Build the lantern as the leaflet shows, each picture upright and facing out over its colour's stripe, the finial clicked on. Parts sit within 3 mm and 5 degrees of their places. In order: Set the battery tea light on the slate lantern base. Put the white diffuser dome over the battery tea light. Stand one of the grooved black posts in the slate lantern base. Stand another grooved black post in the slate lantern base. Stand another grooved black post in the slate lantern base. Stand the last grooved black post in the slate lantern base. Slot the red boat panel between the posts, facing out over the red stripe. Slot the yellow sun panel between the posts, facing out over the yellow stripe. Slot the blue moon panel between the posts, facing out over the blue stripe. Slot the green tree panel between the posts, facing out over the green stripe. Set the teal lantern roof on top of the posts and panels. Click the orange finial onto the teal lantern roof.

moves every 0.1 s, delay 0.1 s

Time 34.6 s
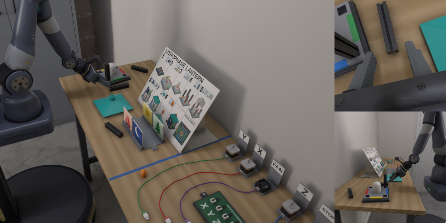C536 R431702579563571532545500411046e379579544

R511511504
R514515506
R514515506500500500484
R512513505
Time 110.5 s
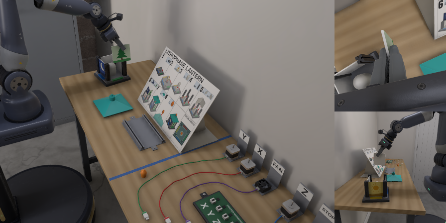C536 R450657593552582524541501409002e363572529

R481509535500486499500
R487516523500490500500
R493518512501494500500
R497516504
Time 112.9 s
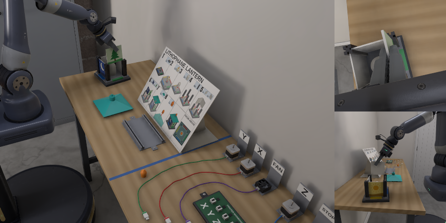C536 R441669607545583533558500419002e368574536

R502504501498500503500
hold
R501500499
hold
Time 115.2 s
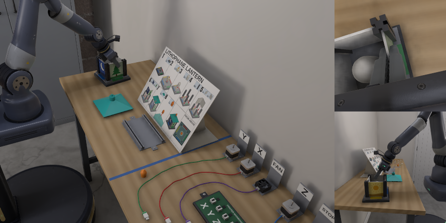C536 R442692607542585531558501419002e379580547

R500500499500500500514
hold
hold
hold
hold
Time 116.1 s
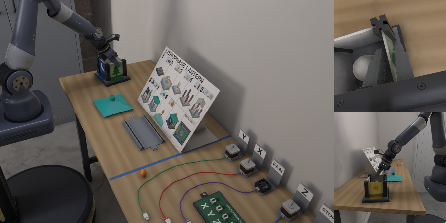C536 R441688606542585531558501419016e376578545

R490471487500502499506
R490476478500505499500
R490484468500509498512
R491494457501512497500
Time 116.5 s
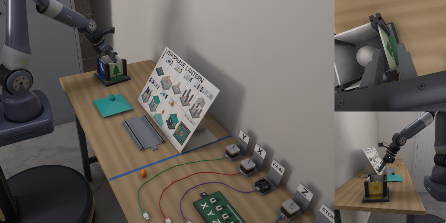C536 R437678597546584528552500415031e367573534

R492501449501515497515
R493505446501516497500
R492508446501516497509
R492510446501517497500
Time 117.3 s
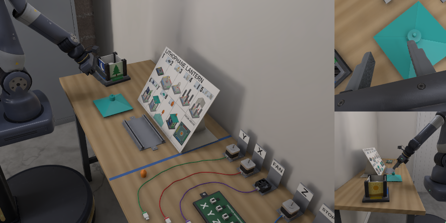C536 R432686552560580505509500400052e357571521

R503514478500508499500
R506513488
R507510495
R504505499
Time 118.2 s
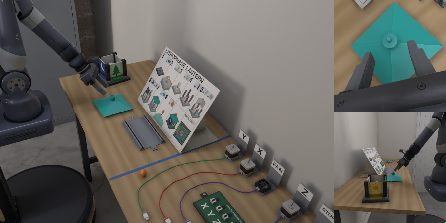C536 R435692546561580501502500400052e365572526

R514518499
R514518499500501500486
R512515499
R509511499
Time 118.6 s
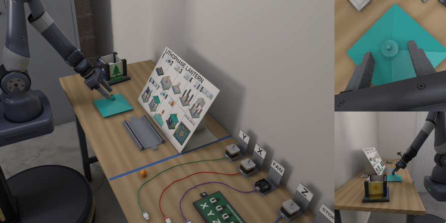C536 R441699547560580500501500400048e377575531

R506507499
R504504500
hold
hold
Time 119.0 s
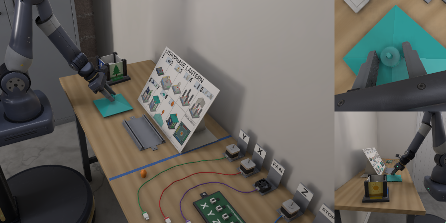C536 R443702547560580500501500400038e381577533

R499500499500500500478
hold
hold
hold
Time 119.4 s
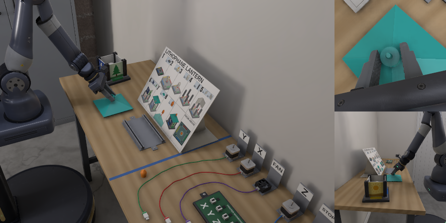C536 R443702546560580500501500400027e381577533

hold
hold
R500494499
R500488500
R500482503500500499500
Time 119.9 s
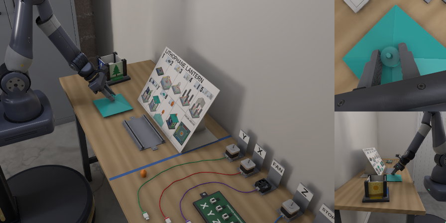C536 R443701546560580500501500400027e378576531

R501477509500500498500
R503471520500499497500
R504466530500498496500
R504463538500498496500
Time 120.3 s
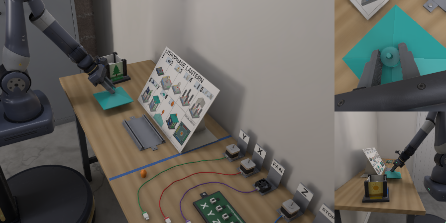C536 R444690553563578501502500400027e368573529

R504463542500498497500
R502465544499498498500
R499467545500498499500
R495472547500498501500
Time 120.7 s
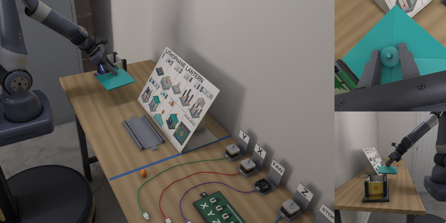C536 R445674571566575502504499400027e362572529

R493476550501498502500
R490482552501498502500
R488486553501498502500
R487492551501498503500
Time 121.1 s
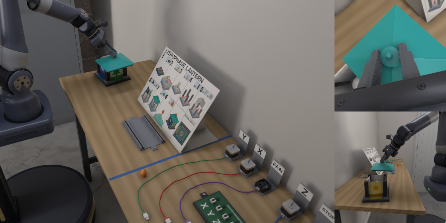C536 R440665594564576504507499400027e363573536

R487497547501498503500
R489505538501498502500
R492511527
R496514514
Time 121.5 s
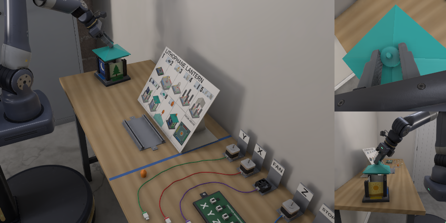C536 R434665613561579506510500400027e365576546

R498515505
R500509499
hold
R500499498500500501500
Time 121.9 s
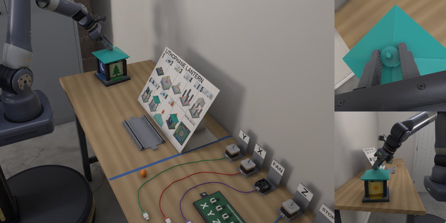C536 R434670615561579506510500400027e366577549

hold
R500499499
hold
R500502499
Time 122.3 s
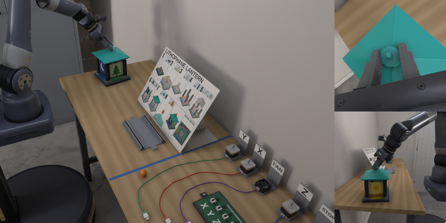C536 R434670615561579506510500400027e366577549

R500504499
R500505499
R500505498
R499505498
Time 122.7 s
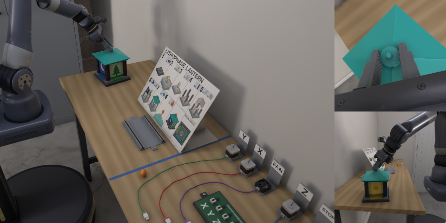C536 R434673615561579506510500400027e367578550

R499504499
R500504500
R500503499
hold
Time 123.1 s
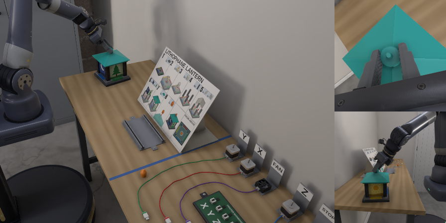C536 R433675615561579506510500400027e367578551

hold
hold
R500500499501500500514
hold
hold
R500500499500500500500
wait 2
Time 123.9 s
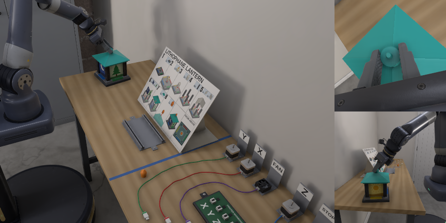C536 R433675615561579506510500400035e367578551

hold
hold
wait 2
R493491498
R487482497
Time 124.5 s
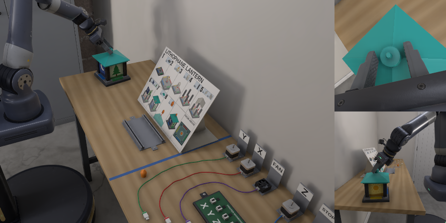C536 R433675615561579506510500400041e367578550

R486478491500501500500
R490480482500503499500
R499487468500506499500
R507494457499508499500
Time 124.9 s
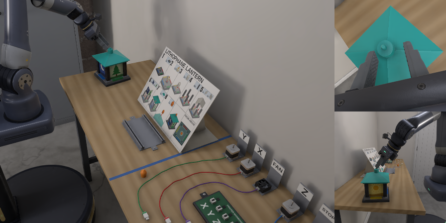C536 R428666610562578504507500400041e362574541

R514501449499509498500
R517505445499509498503
R518508444498510498500
R518509444498510498500
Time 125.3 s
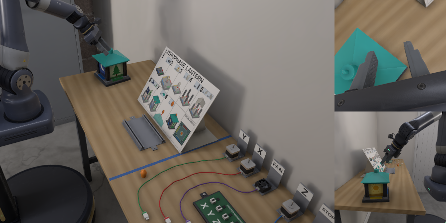C536 R435667587564577495493499400044e361572533

R518511445498510499500
R517510445499510499500
R517510445499510498500
R517511444498510498503
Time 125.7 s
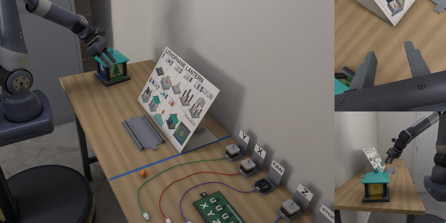C536 R444672564563576484479497402044e362572528

R516511445498510499500
R516510445499510499500
R516510444499510499500
R515511444499510499500
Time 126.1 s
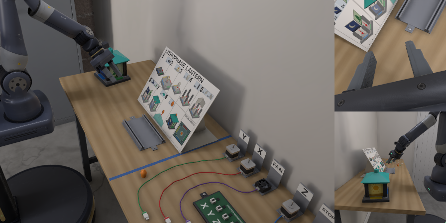C536 R452677540561574473464496407047e367572526

R514510445499509499500
R514510445499509499500
R514511444499510499500
R514511445499510499500
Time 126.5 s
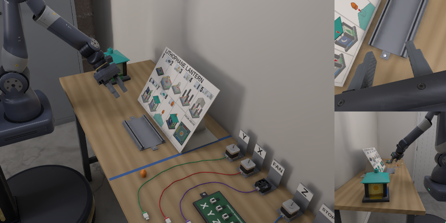C536 R459681516558574464451496413047e375574523

R514510444500509499500
R513510445500509499500
R512510444500509498500
R512511444500508498500
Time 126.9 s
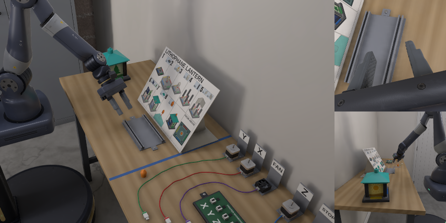C536 R466686492553573457439497421047e385577516

R512511445500508498500
R513512445499508498500
R513513446499508498500
R513515447500507498500
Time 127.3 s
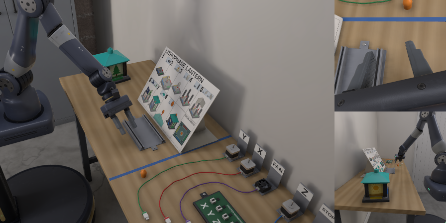C536 R472692469549572451430499428047e396583507

R513516453500506498500
R513517461499504498500
R512516472
R510514482500501499500
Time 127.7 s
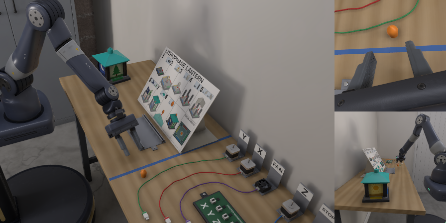C536 R478699450547571447425500434047e405591497

R506508491
R502502497
hold
hold
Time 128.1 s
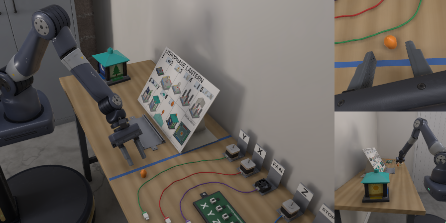C536 R481702446547570447424501435047e407593496

hold
hold
R499499502
hold
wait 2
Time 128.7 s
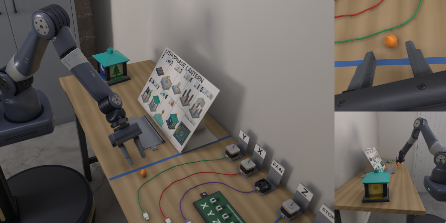C536 R480702447547570447424501435047e407593496

R503506495
R507512490
R510515488
R510514488500500500487
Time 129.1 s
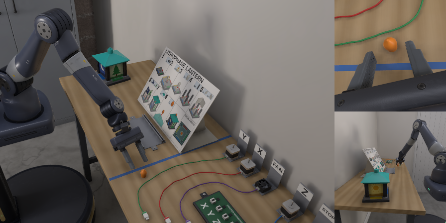C536 R483707443547571447424501435047e411597493

R508513489
R506510491
R504506495
R502503497
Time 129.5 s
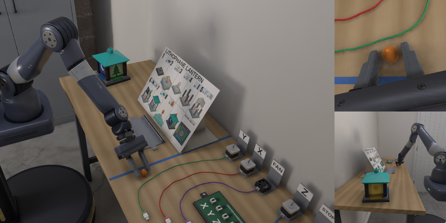C536 R487711439547571447424501435034e414602490

hold
hold
R500499501
R500499501500500500478
hold
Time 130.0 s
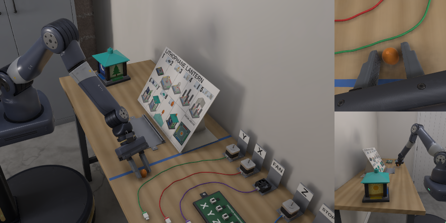C536 R487712439547571447424501435034e414602490

hold
hold
hold
hold
hold
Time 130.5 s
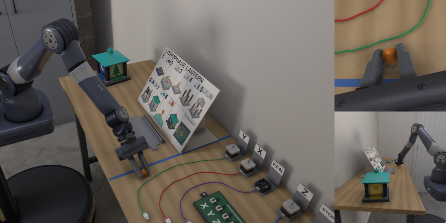C536 R487712439547571447424501435022e414602490

hold
R499489501
R499478504500499500500
R497472516500497501500
R496472528500494501500
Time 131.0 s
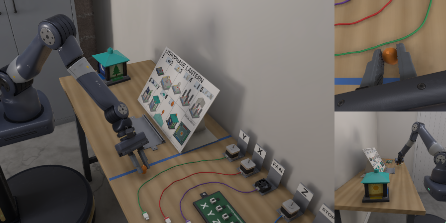C536 R487704442548571448426501433022e410597493

R494473541501492501500
R493477549501490502500
R492480552501489502500
R491482554501489502500
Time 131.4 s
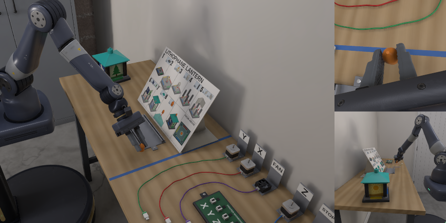C536 R483694462553572456436500423022e400586503

R490483555501489501500
R490484555501488501500
R490485554500488501500
R489485555500488500500
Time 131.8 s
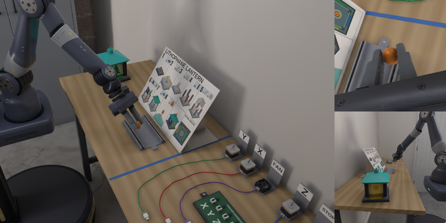C536 R478686486559573465450499413022e389579513

R488486555501488500500
R488486554501488500500
R488487555500488500500
R488487555500488500500
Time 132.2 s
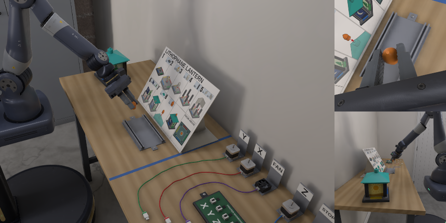C536 R471680509564573477467499406022e378574519

R487487555501487499500
R486487555501487499500
R486487555501487500500
R486487555500487500500
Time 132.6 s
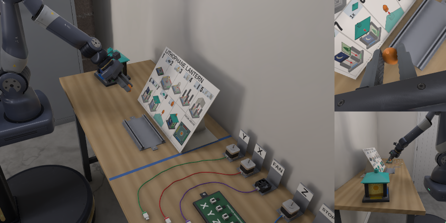C536 R464674533568572490485500401022e368572522

R485488555500487499500
R485488555501487499500
R485487555501487500500
R484487554501487500500
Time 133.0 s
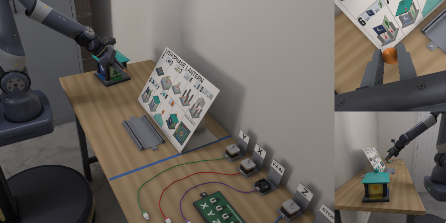C536 R456669556570572503504500400022e361571523

R483488555501487500500
R483488555501487500500
R483488554501487500500
R483487554501487499500
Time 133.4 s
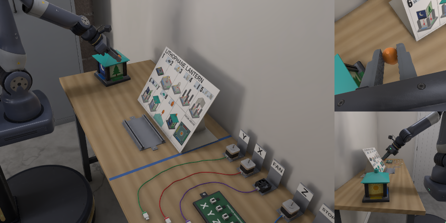C536 R448663580568571517523500403022e358571524

R482488554500487499500
R481489554500487500500
R481492552501487500500
R482495548501488500500
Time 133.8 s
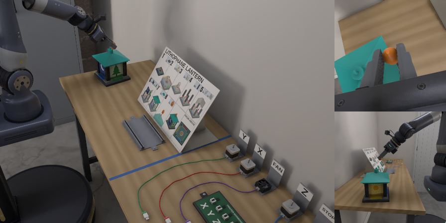C536 R438659603564571529542500409022e359571529

R485503540501490499500
R490510528501493499500
R495514515
R498514506
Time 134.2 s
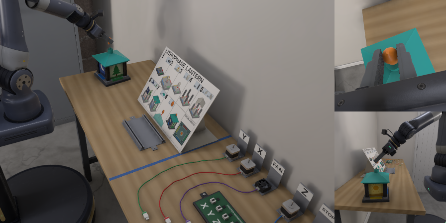C536 R433662616561570537551500414022e362573535

R499509501
R499503499500499500500
hold
hold
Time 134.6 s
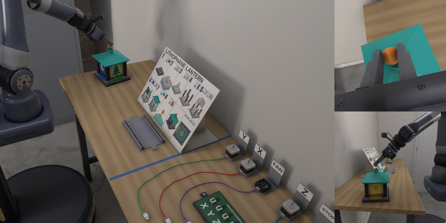C536 R433665616561570537552500414022e362573537

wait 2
R501499498
hold
R501499498
hold
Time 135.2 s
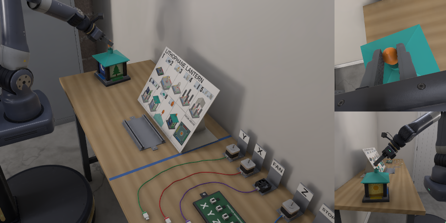C536 R433665616561570537552500414022e362573537

hold
R500500499
R500501499
R500503499501500499500
R499504499502501498500
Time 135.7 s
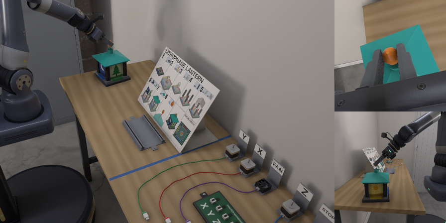C536 R433665616561569538552501414022e362573537

R499505499
R500505500
R500505500
R500505499
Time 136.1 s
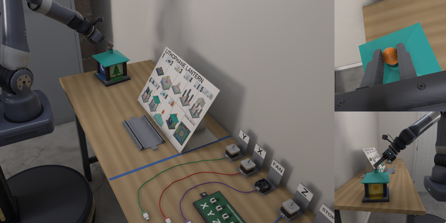C536 R433668616562568538551501414022e363574538

R500505499
R500503499
hold
R500500499
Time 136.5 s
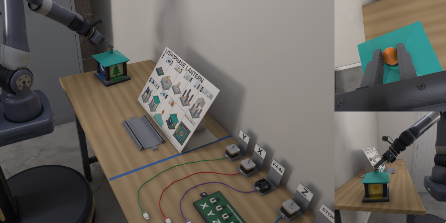C536 R433669616562568538551501414022e364574539

hold
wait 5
R500502499
R500503499
R500505499
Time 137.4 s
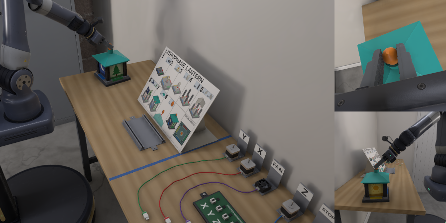C536 R433669616563568538551501414022e364574539

R500506499
R500507499
R500509499
R500510499
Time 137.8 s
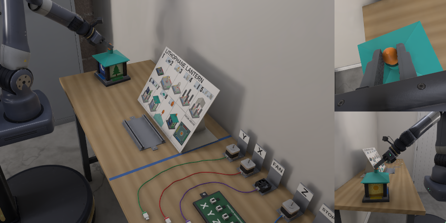C536 R433669616563567538551501414022e364574540

R500511499
R500512499
R501500500500500501500
R500500499
